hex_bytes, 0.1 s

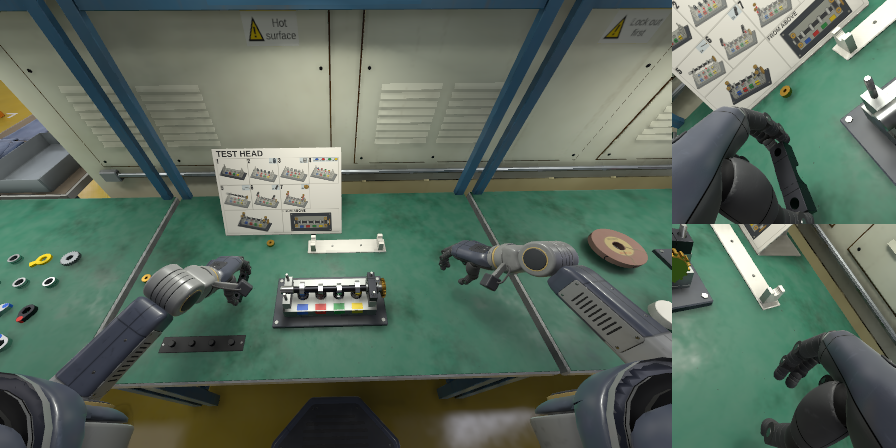R 322 597 343, 0 100 0, -52 0 85, 40, tips 15 20 124, 24 74 125, 7 74 125, -10 40 66, -21 39 60. L -253 600 306, 0 100 0, -6 0 -100, 71, tips 15 -4 125, 24 -91 126, 6 -90 125, -10 -42 56, -22 -42 51. Base. Camera 710, 0 75 66, 100 0 0

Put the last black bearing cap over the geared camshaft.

80080080080080080095C8008008008008008008008008008008008008008008009177ED79A8017FE7CC691800800800800800800800800800800800800800800800800800800
